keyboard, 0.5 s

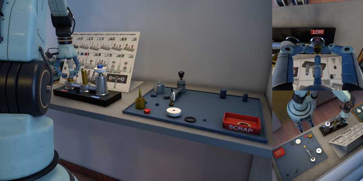R -304 228 871, 0 100 0, -50 0 87, 22, tips 0 -20 131, 16 9 131, -16 9 131. Base. Camera 308, -1 32 95, 100 2 0

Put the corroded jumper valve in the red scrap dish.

> x9 thumb 0 3 2 index 0 0 3 middle 1 -1 3
